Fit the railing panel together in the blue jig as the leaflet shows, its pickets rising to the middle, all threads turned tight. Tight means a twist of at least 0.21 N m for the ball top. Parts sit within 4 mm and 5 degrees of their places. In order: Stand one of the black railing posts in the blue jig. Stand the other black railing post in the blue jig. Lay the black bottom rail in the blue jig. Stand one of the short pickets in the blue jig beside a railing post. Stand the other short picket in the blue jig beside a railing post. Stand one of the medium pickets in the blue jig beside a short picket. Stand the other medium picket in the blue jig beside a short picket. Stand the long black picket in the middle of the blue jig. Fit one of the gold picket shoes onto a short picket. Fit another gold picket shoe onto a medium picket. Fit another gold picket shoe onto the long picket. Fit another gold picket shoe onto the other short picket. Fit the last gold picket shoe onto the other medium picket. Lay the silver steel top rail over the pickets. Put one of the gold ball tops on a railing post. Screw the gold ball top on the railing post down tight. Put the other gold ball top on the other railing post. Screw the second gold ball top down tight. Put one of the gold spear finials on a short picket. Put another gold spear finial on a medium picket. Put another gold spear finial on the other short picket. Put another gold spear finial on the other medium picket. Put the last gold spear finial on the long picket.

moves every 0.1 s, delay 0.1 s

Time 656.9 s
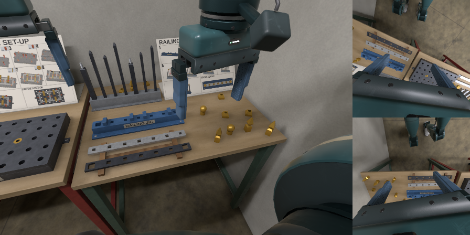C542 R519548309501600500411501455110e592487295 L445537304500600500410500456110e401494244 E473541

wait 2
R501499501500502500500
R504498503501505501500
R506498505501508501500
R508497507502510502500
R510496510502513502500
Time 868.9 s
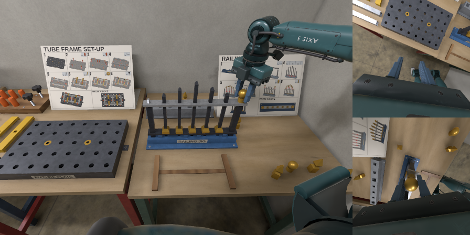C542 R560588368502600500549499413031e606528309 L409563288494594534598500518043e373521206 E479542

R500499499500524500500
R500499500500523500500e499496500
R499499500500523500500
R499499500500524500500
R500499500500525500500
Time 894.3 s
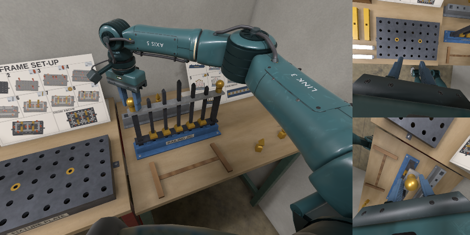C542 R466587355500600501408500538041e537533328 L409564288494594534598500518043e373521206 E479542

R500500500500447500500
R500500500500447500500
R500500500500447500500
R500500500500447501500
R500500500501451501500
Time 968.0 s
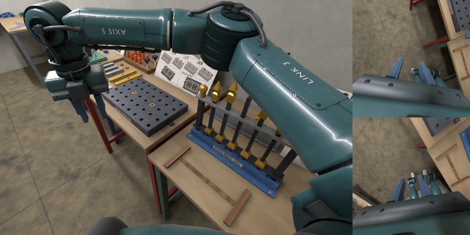C542 R450575328501600501593499536034e525524323 L409563288494594534598500518043e373521206 E479542

R500494500e500494500 L500494500e500494500
R500485500e500486500 L500486500e500485500
R500478500e500479500 L500478500e500479500
R500475500e500477500 L500474500e500477500
R500475500e500476499 L500474500e500477500
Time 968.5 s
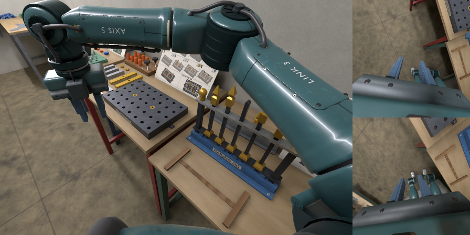C542 R450575328501600501593499536034e525524323 L409562288494594534598500518043e373521206 E479542

R500478500e500478500 L500478500e500479500
R500483500e500481501 L500484500e500480500
R500491500e500488501 L500492500e499487499
hold
hold
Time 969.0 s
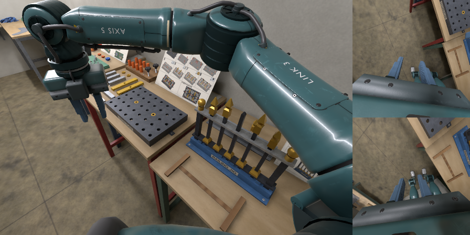C542 R450575328501600502593499536034e524524323 L409563288494594534598500518043e373521206 E479542

hold
hold
R514499504501501500509
R528498508502503500500
R541497512503505499500
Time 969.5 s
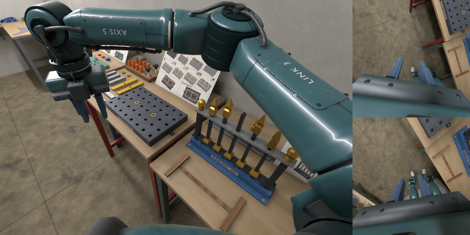C542 R452575328501600502594499535034e527524324 L410563288494594534598500518043e373521206 E479542

R548497513503505499500
R552497514503506499500
R552497515504506499500
R553496515504506499500
R552496514503505499500
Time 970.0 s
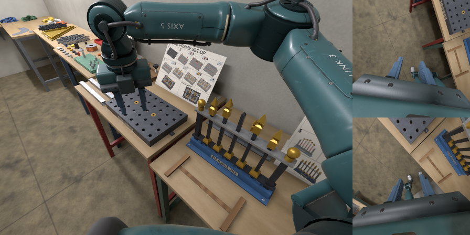C542 R477574336502600508597496525043e551522328 L410563288494594534598500518043e373521206 E479542

R552497514503505499500
R552497514504506498500
R552497515504506498500
R552496515503506499500e544501486
R552497514503505499500e543502483
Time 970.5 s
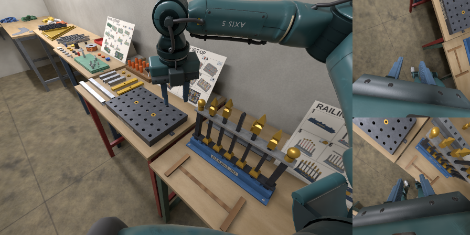C542 R505572344505599515599493515043e577522325 L410563288494594534598500518043e373521206 E479542

R552496514504505499500e541504481
R552497514504506499500
R552496515504506499500
R553497515503506498500
R552497515503506498500
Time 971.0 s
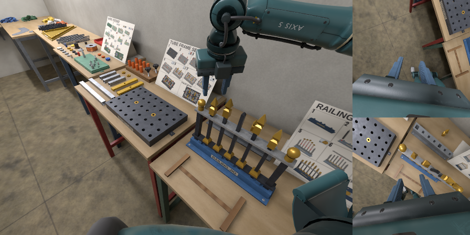C542 R533570351507598521600492504043e599526315 L410563288494594534598500518043e373521206 E479542

R552497515504506499500
R552499515504506499500
R550505516504506499500
R547514518505506499500
R541526519505506499500
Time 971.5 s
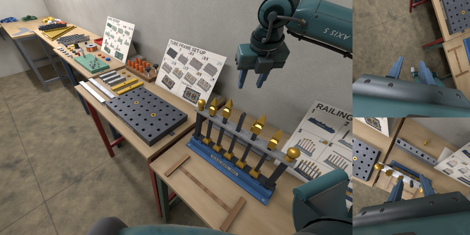C542 R561570360512596526599490492043e614532302 L409563288494594534598500518043e373521206 E479542

R534535520505506500500
R527541520505506500500
R521544520505506500500
R518546519505505501500
R518547519505505501500e498505501
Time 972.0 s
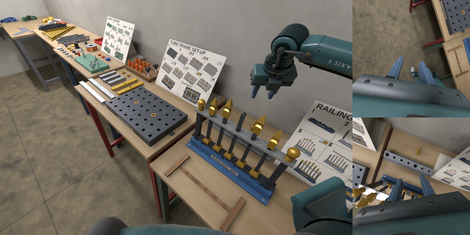C542 R578588370515593533598491481043e619539296 L410563288494594534598500518043e373521206 E479542

R519547519505505501500e496504505
R518546520505505501500e495505508
R517546519504505501500e492506511
R517546519504505500500e490507514
R517547520505505500500e487510516
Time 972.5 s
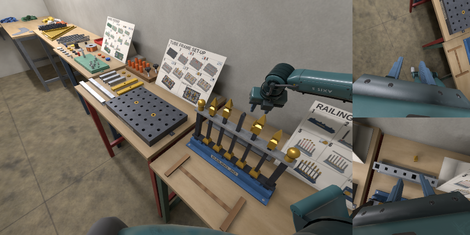C542 R588614380517591538596494472043e618542299 L410563288494594534598500518043e373521206 E479542

R517546520505506501500e485511518
R517545519505505501500
R516542518505505501500
R512535514504504501500
R508524510503503501500
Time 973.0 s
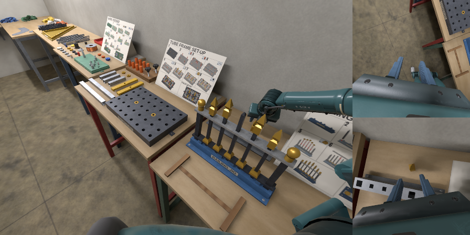C542 R598638390520588544593498463043e610548308 L410563288494594534598500518043e373521206 E479542

R504512505
hold
R499500501
hold
hold
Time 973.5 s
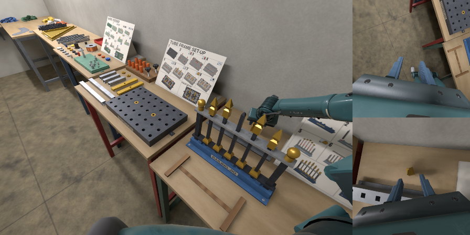C542 R600645393520587546592500460043e606552310 L410563288494594534598500518043e373521206 E479542

R502509505
R504519511499500499500
R505524513
R505523513
R505520511
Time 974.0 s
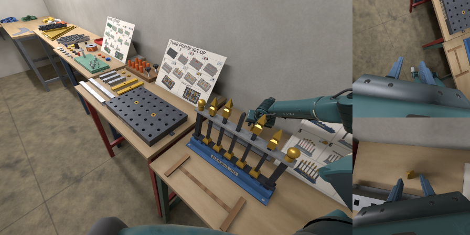C542 R601652397521587545592498460043e600557314 L410563288494594534598500518043e373521206 E479542

R504517509
R502510505
R501504502
R501500500
hold
